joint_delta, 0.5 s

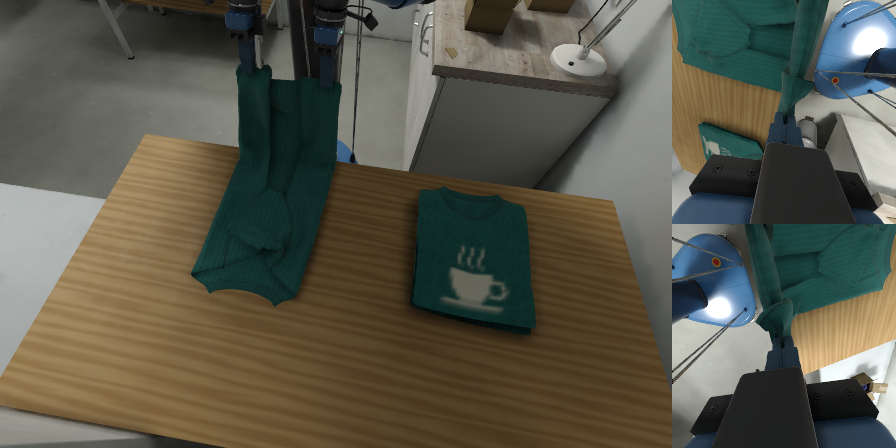R joints -48 -24 143 -12 -108 -46, 261 -82 243, 25 0 -97, 97 -1 25, 4. L joints -41 -28 145 -10 -105 -53, 263 111 241, 26 0 -97, -97 1 -26, 5. Torso joints 802. Base. Camera 969 250 787, -50 -7 -86, -19 98 3

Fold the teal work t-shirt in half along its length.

R495497502497501504497 L496497503498501503495 B499500500
